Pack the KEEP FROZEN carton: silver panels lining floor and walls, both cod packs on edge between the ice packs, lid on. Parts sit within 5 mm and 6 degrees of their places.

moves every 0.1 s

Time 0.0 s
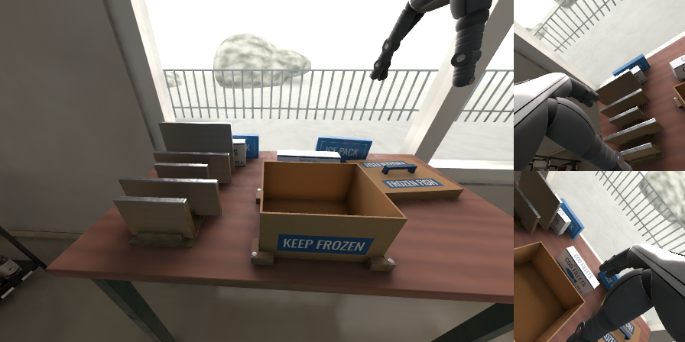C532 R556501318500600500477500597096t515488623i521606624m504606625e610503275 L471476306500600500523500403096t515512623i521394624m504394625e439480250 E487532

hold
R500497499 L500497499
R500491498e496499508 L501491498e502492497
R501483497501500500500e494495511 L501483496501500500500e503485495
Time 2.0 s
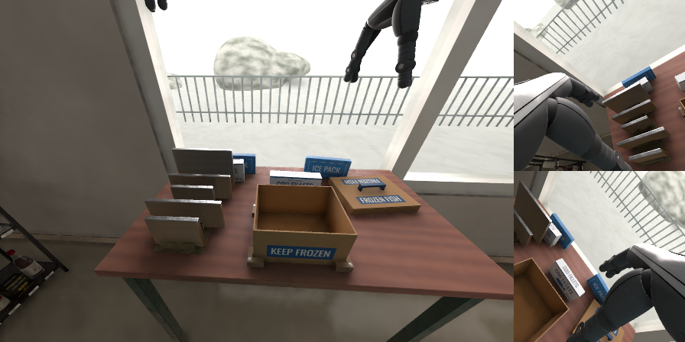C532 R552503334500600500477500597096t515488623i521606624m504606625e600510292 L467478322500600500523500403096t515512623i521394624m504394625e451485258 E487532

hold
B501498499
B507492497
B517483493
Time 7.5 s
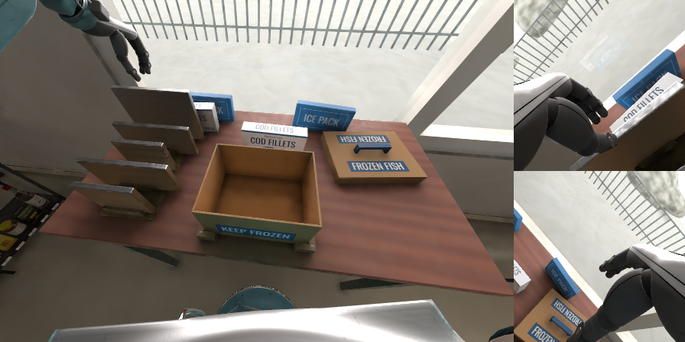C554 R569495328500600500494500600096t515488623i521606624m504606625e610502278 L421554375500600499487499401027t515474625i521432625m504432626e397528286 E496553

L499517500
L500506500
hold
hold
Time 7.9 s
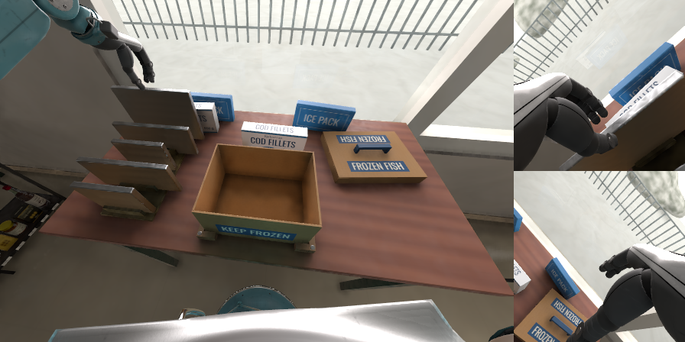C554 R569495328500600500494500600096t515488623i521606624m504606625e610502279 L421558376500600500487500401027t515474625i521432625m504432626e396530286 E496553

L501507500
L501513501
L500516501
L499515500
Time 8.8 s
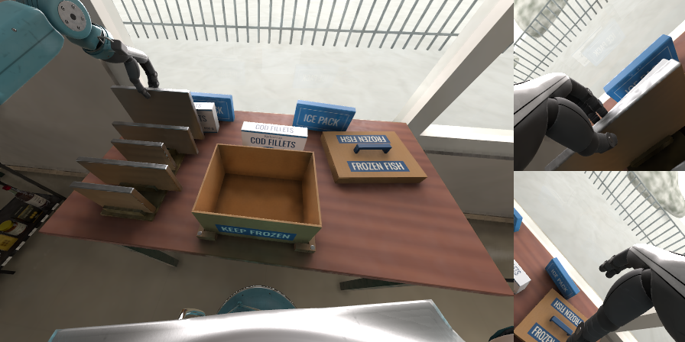C554 R569495328500600500494500600096t515488623i521606624m504606625e610502279 L421565376500600500487500401024t515472625i521433625m504434626e395534285 E496553

Lt500494500
Lt500495500i500505500m500506500
Lt500495500i500505500m500506500
Lt500497500i500505500m500503500
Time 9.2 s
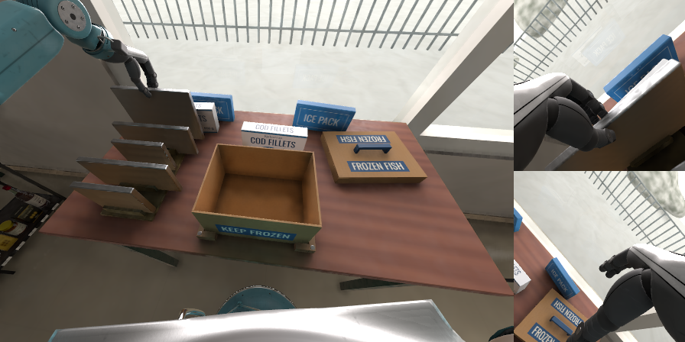C554 R569495328500600500494500600096t515488623i521606624m504606625e610502279 L421565376500600500487500401014t515468625i521439626m504440626e395534285 E496553

Lt500500499i500503500m500500499
Lt501493498i500502499m500503498
Lt501487496i500505498m500505498
Lt501484495i500507497m500506498
Li499508497
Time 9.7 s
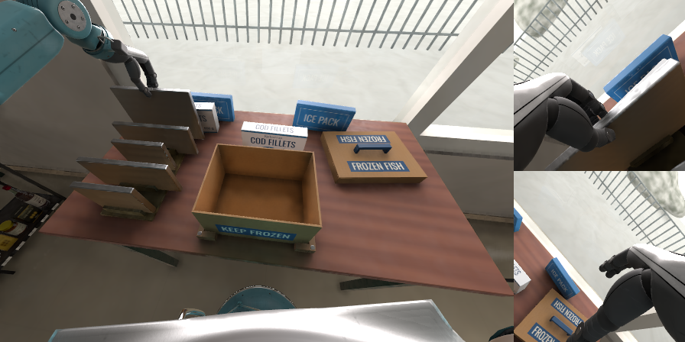C554 R569495328500600500494500600096t515488623i521606624m504606625e610502278 L421565376500600500487500401012t515467624i521440625m504440626e395534285 E496553

hold
Lt501486496
hold
hold
L500488500
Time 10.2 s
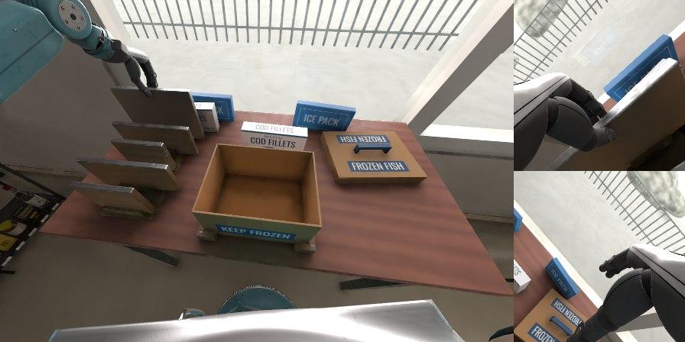C554 R569495328500600500494500600096t515488623i521606624m504606625e610502279 L421565376500600500487500401012t515466624i521440625m504440626e395534285 E496553

L501476500e503485501
L505464499501502500500
L511459498501503500500
L523457497501503500500
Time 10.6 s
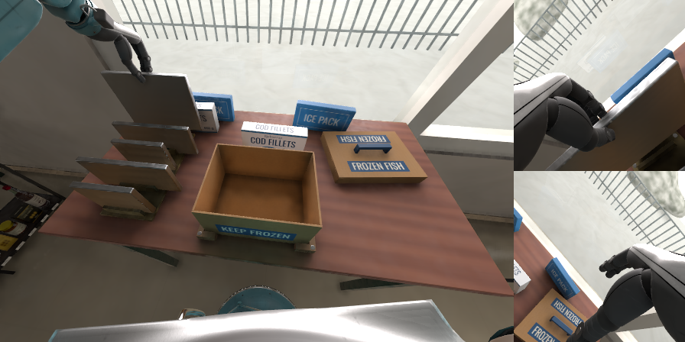C554 R569495328500600500494500600096t515488623i521606624m504606625e610502278 L423552375500600501485501401011t515466624i521440625m504440626e397527286 E496553

L535460496500504500500
L544465494500505500500
L548470492501504500500
L549476487501504500500e515485504
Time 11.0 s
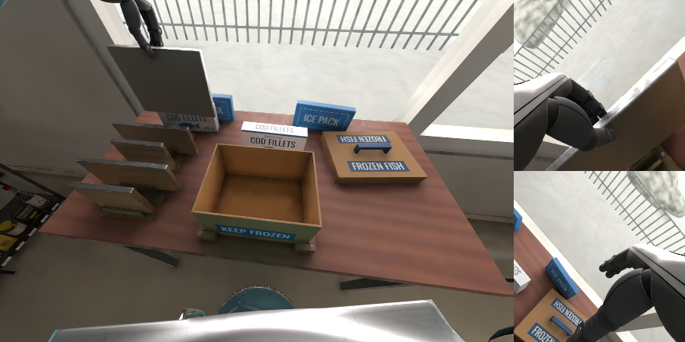C554 R569495328500600500494500600096t515488623i521606624m504606625e609502278 L440537373500600501479502402011t515466624i521440625m504440626e405519290 E496553

L549480481501504500500
L547484473500504500500
L545489467500505500500
L542493463501505500500
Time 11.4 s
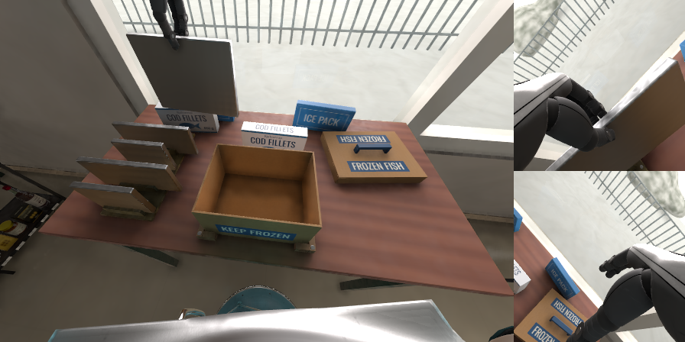C554 R569495328500600500494500600096t515488623i521606624m504606625e609502278 L460530362500600502473502404011t515466624i521440625m504440626e409515290 E496553

L539497460501504500500
L538499458500504500500e500494498
L538500457500505499500
R500500500 L537500457500505500500
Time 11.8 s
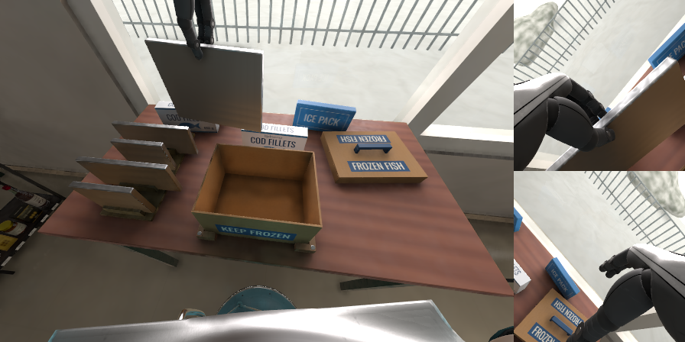C554 R569495328500600500494500600096t515488623i521606624m504606625e609502278 L476529344500600504467504406011t515466624i521440625m504440626e409513290 E496553

L537499457500504500500
L538500457500504500500
L538500457500505500500
L536500458500505500500
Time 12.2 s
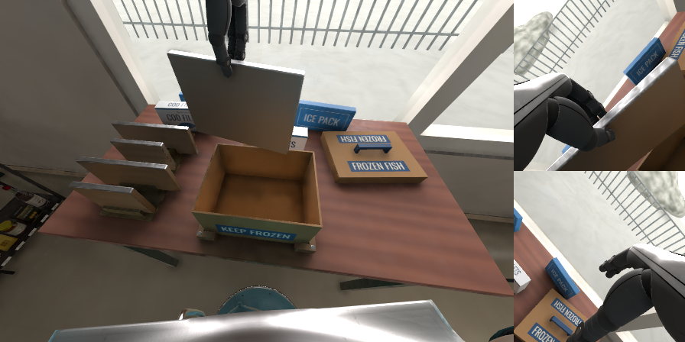C554 R569495328500600500494500600096t515488623i521606624m504606625e609502278 L492529326500600505461505408011t515466624i521440625m504440626e415510291 E496553

L533502461500504499500t500486496e519488502
L525505470
L517505481500501500500
L508504491
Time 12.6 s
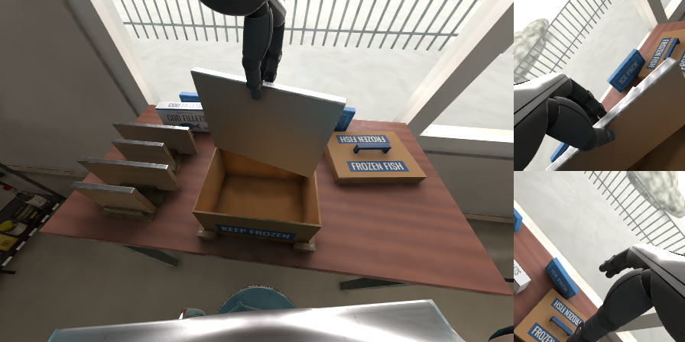C553 R569495329500600500494500600096t515488623i521606624m504606625e610502279 L503531314501600506458505410011t515466625i521440625m504440626e422507293 E496553

hold
L500500500
hold
hold
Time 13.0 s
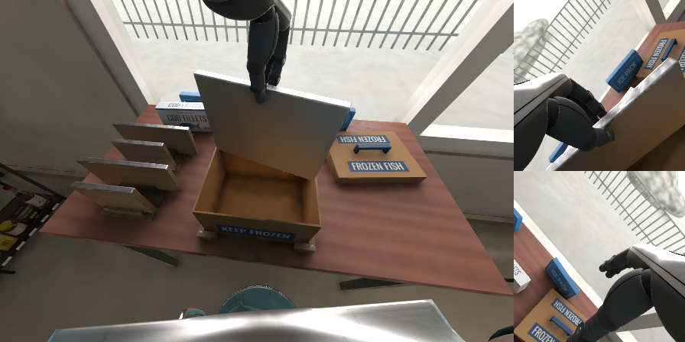C554 R569495329500600500494500600096t515488623i521606624m504606625e610502279 L504531313501600505458505410011t515466625i521440625m504440626e423507293 E496553

L500503500500502500500
L500507501500503501500
L500516502500501501500
L500526503500498500500
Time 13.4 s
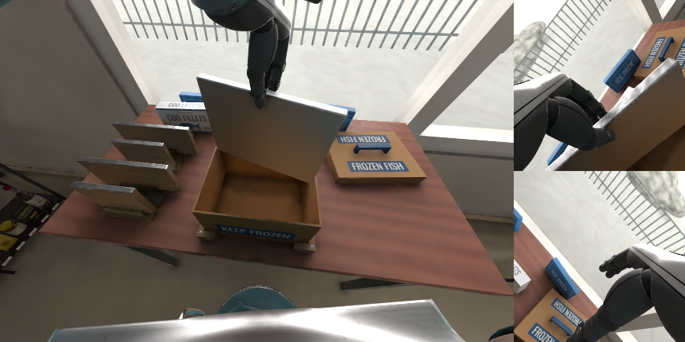C554 R569495329500600500494500600096t515488623i521606624m504606625e610502279 L504535313500600506455505411011t515466625i521440625m504440626e422509293 E496553

L501534506500494500500
L501538510500491499500
L502540514500487499500
L502539516500485499500
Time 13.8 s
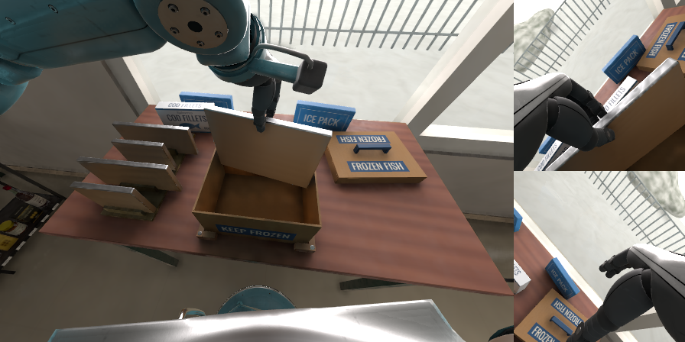C554 R569495329500600500494500600096t515488623i521606624m504606625e610502279 L504550317500600505467505406011t515466625i521440625m504440626e423516296 E496553

L502536516500485500500
L502533514500487500500e510512505
L501526511
L500518507t500490497i500506498m500504498
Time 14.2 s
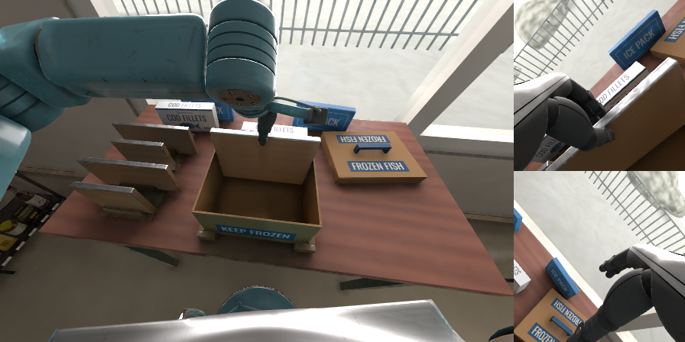C554 R569495329500600500494500600096t515488623i521606624m504606625e609502278 L505564323499600505484505401011t515466625i521440625m504440626e428522298 E496553

L500509503501499500500t500497499i500502499m500501499
Lt500501500i500499500m500499500
L501499500500500500500t500501500i500499500m500499500
L500499500t500501500i500498500m500498500
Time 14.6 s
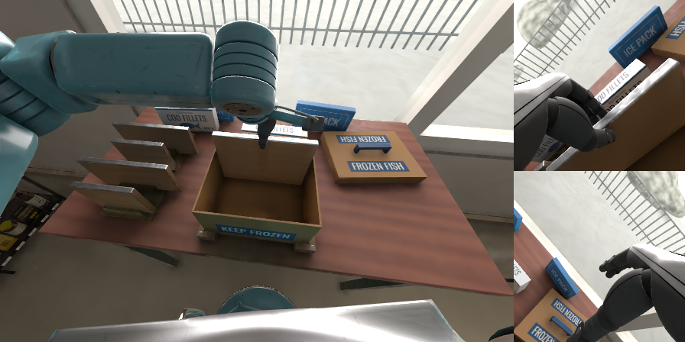C554 R569495328500600500494500600096t515488623i521606624m504606625e609502279 L505566324499600505485505401015t515468625i521439625m504439626e428523298 E496553

Lt500502500i500498500m500498500
Lt500503500i500497500m500497500
Li500498500
hold
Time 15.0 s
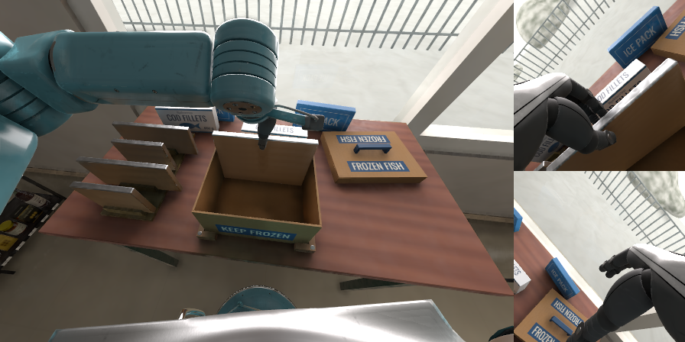C554 R569495329500600500494500600096t515488623i521606624m504606625e610502279 L505566324499600505485505401021t514471625i521436625m504436626e428523298 E496553

hold
Lt501502499i500499500m500498499
L500501502499500500500i500498500
hold
L500503495498500500500t500503500i500496500m500497500
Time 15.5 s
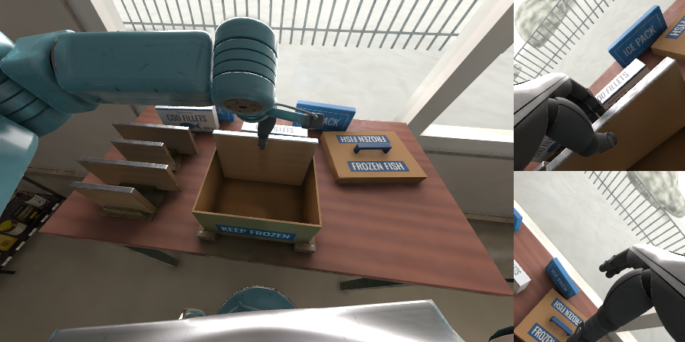C554 R569495329500600500494500600096t515488623i521606624m504606625e610502279 L505566324499600504485504401024t515473624i521434625m504434625e428523298 E496553

L499504486498499500500t500503500m500496500
L498505481498499500500t500505500i500495500m500495500
L498506480497500500500t500503500i500497500m500497500
L497509480497500500500t500505500i500496500m500496500
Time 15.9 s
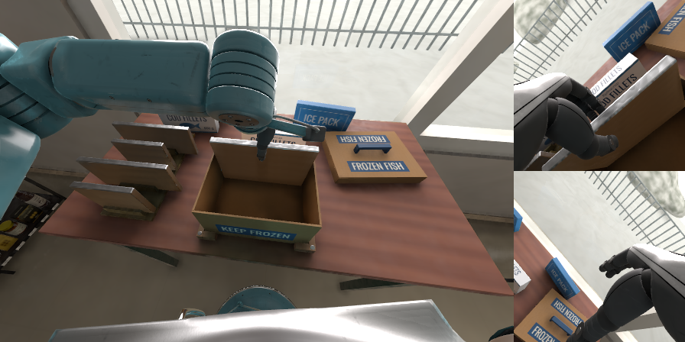C554 R569495329500600500494500600096t515488623i521606624m504606625e610502279 L504568317500600501485501401034t515477624i521429625m504429625e428524299 E496553

L497511480
L497513480498499500500t500505500i500495500m500495500
L498514481497499500500t500503500i500497500m501497500e501504501
L498515483t500505500i500495500m501495500
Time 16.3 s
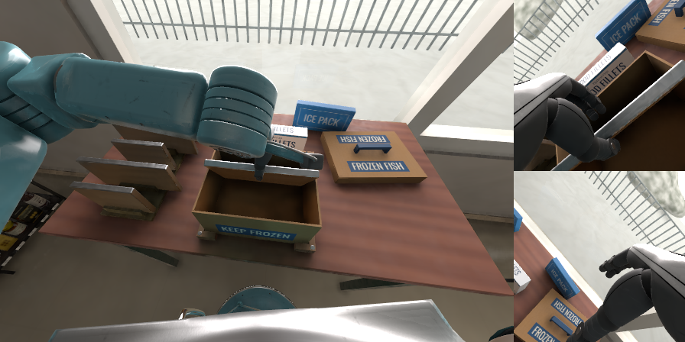C554 R569495328500600500494500600096t515488623i521606624m504606625e610502279 L503574309500600498486498401044t515482624i521424625m504424625e428527299 E496553

L498515485498500501500t500503500i500498500m500498500
L499516486497500501500t500505500i500495500m500495500
L499516488497500500500t500502500i500498500m500498500
L499516491498500500500t500505500i500495500m500495500
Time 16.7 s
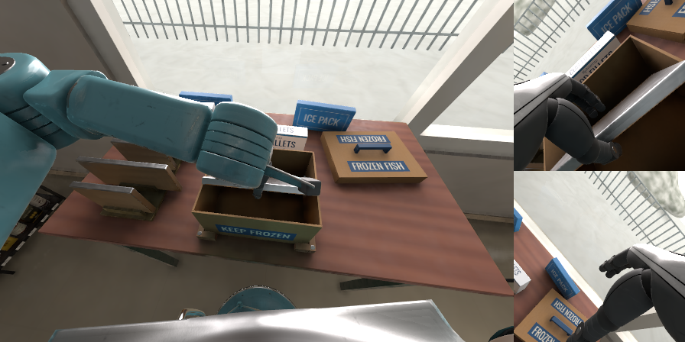C554 R569495328500600500494500600096t515488623i521606624m504606625e609502279 L502580303499600495486495401053t515487624i521420625m504419625e428530299 E496553

L499515493498499500500t500502500i500498500m500498500
L499513494498499500500t500506500i500494500m500494500
L499513494498500500500t500502500i500498500m500498500
L499512493498500500500t500505500i500494500m500494500
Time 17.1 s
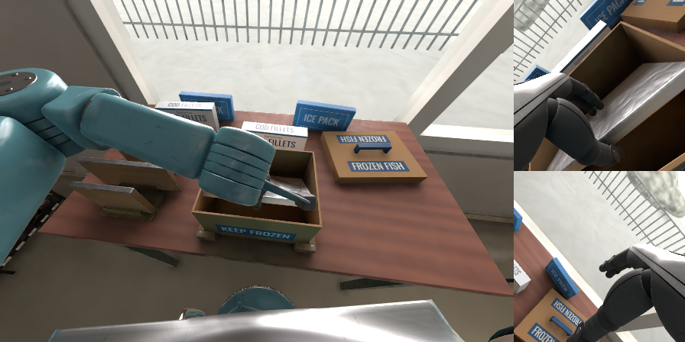C554 R569495328500600500494500600096t515488623i521606624m504606625e609502279 L502586300499600492487492401063t515492624i521415625m504415625e429534299 E496553

L499510491498500500500
L499507491t500504500
L499503492499500500500t501502500m500499500
L499497495
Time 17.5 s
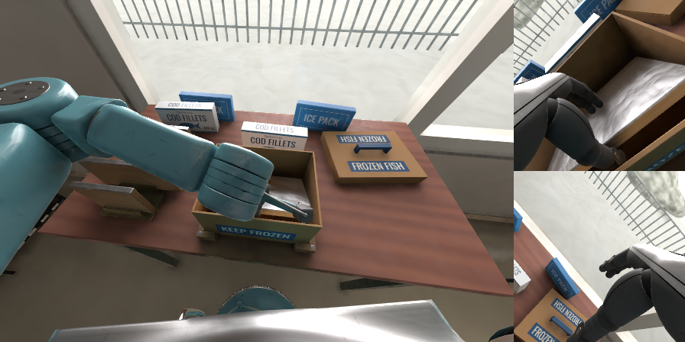C554 R569495328500600500494500600096t515488623i521606624m504606625e609502279 L501589296499599490487490401071t515496624i521411625m504411625e429536300 E496553

L500492498
L500493500t500499500
hold
hold
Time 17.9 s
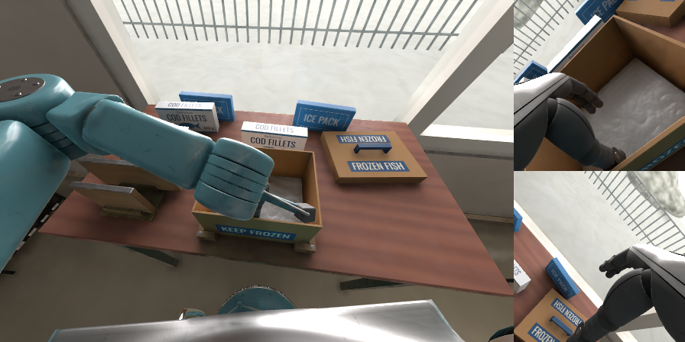C554 R569495328500600500494500600096t515488623i521606624m504606625e609502278 L501587295499599490487490401071t515496624i521411625m504411625e429535300 E496553

hold
L500489500t500493500i500506500m500506500e502490499
L499477500t500487500i500511500m500511500e499482499
L496470503t500487500i500512500m500512500e495468496
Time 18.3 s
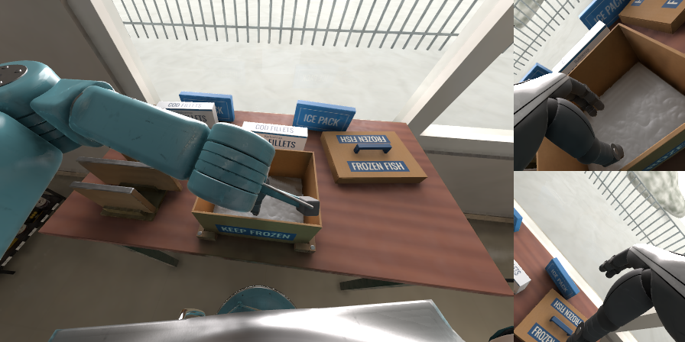C554 R569495328500600500494500600096t515488623i521606624m504606625e609502279 L501581296499599490487490401054t515487624i521419625m504419625e429531299 E496553

L490470507t500489500i500512500m500512500e486469494
L476475518501500500500t500490500i500512500m500512500e470480490
L463482527502500500500t500492500i500505500m500505500e455493486
L455489532502500500500t500498500i500504500m500504500e448499481
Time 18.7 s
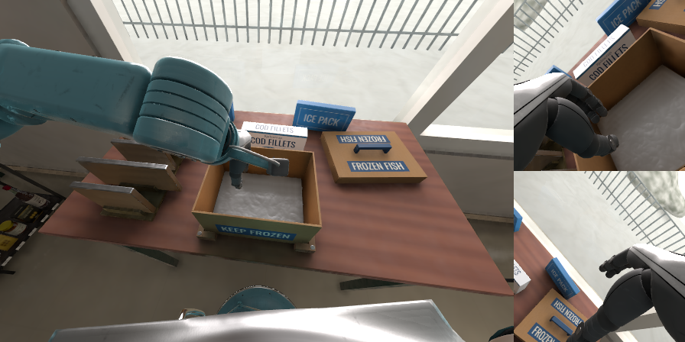C554 R569495328500600500494500600096t515488623i521606624m504606625e610502278 L490571304499600492487492401031t516476624i521430625m504430625e417523295 E496553

L454493533502500500500t500498500
L454496533502500500500i500503500e454512477
L455498534502500500500t500499500i500501500
L454499534502500500500t500498500i500502500m500501500
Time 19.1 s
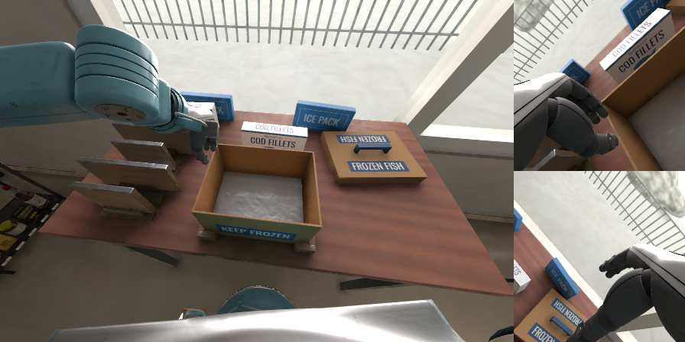C554 R569495328500600500494500600096t515488623i521606624m504606625e610502278 L470570319499600494487494401028t516475624i521433625m504432625e397526286 E496553

L454499534502500500500t500499500i500499500
L454499533502500500500i500499500
L454500533502500500500
L454501533502500500500
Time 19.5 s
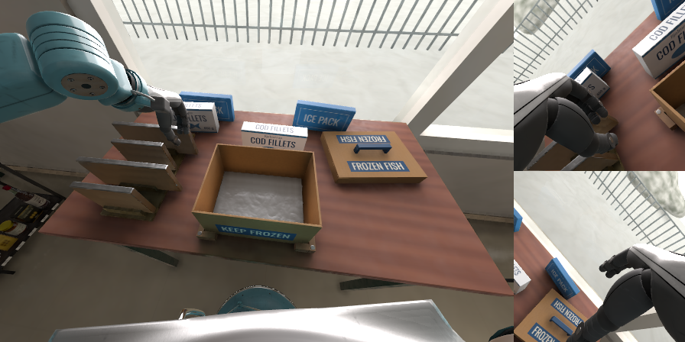C554 R569495328500600500494500600096t515488623i521606624m504606625e610502278 L451570333500600496487496401027t516474624i521432626m504433625e385530276 E496553

L454501533502500500500
L454502533503500500500e489503486
L456502533e492502490
L462503528502500500500e496503495
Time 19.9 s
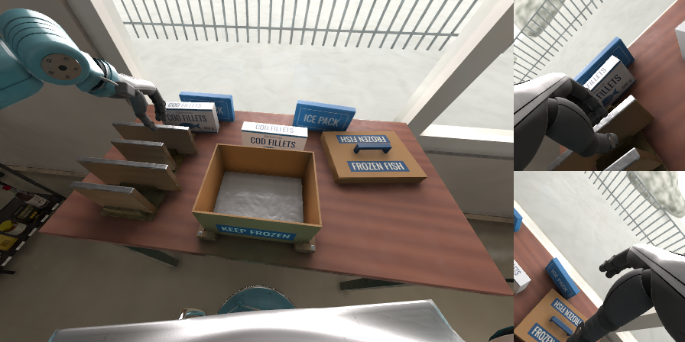C553 R569495328500600500494500600096t515488623i521606624m504606625e610502279 L432570347500600499487499401027t516474624i521432626m504433625e380532270 E496553

L468503524e497503496
L472503520
L476505517
L482510514
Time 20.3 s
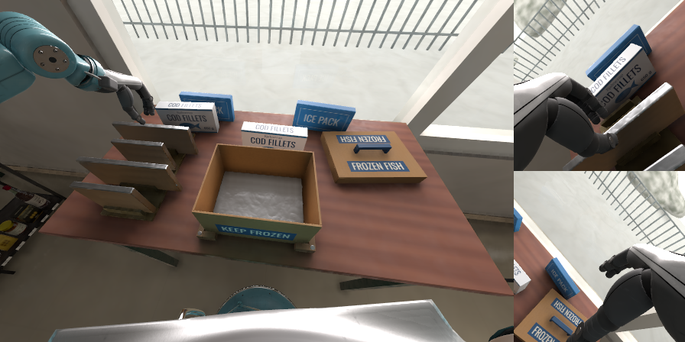C554 R569495328500600500494500600096t515488623i521606624m504606625e610502279 L421572355500600500487500401027t516474624i521432626m504433625e379533270 E496553

L488514509
L494510504
hold
hold
hold
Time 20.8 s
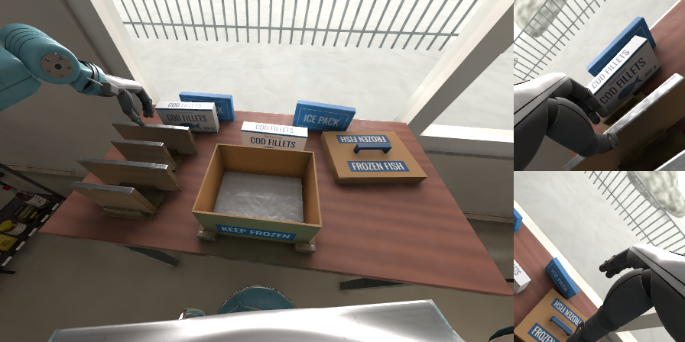C554 R569495328500600500494500600096t515488623i521606624m504606625e610502279 L418576357500600500487500401027t516474624i521432626m504433625e380535270 E496553

L501507501
L501514501
L501517501
L500515500
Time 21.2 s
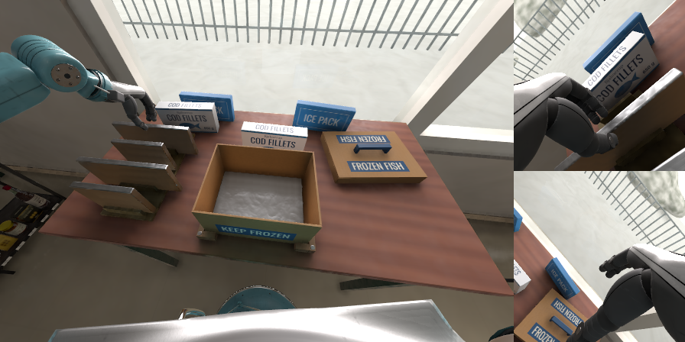C554 R569495329500600500494500600096t515488623i521606624m504606625e610502278 L419580357500600500487500401027t516474624i521432626m504433625e380537270 E496553

L500509500
hold
L500500500
Lt499498500i500503500m500502500
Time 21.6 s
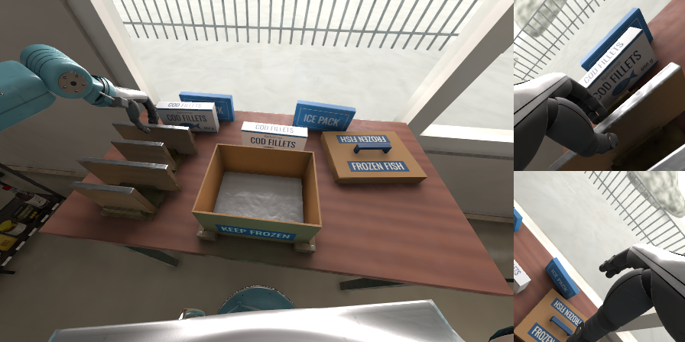C554 R569495328500600500494500600096t515488623i521606624m504606625e610502279 L419583357500600500487500401027t516474624i521432626m504433625e380538270 E496553

Lt499496500i500506500m500505500
Lt500496500
Lt500496500i500506500m500505500
Lt500496500i500506500m500505500
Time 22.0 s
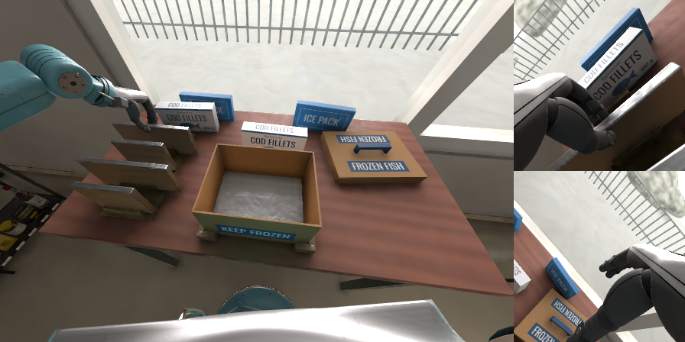C554 R569495328500600500494500600096t515488623i521606624m504606625e610502279 L419583357500600500487500401016t515469624i521439626m504439625e380538270 E496553

Lt500496500i500506500m500505500
Lt500501500i500501500m500505500
Lt500496499i500503499m500500499
Lt501490498i500506498m500501499
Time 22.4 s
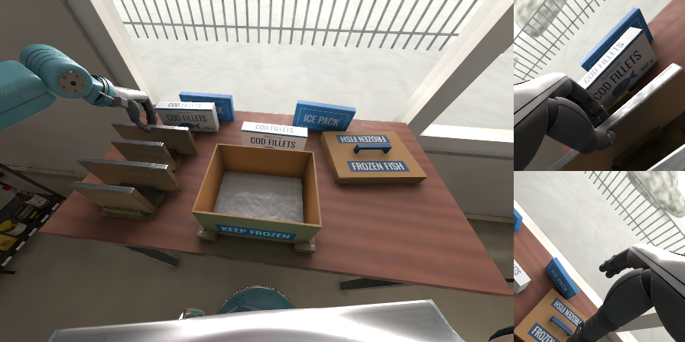C554 R569495329500600500494500600096t515488623i521606624m504606625e610502279 L419582357500600500487500401014t515470625i521442626m504441625e380537270 E496553

Lt501485496i500509497m500502499
Lm500504499
Lt501486496i499511497m500506498
hold
Li499511496m500505498
Li499510496
L500499500
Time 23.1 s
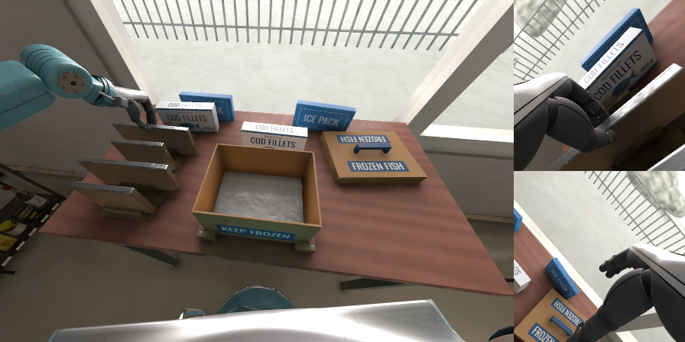C554 R569495328500600500494500600096t515488623i521606624m504606625e610502279 L419582357500600500487500401012t515468625i521442626m504442625e380538270 E496553

L500489500
L500477500
L501466500500501500500
L503459499500502500500e502482502
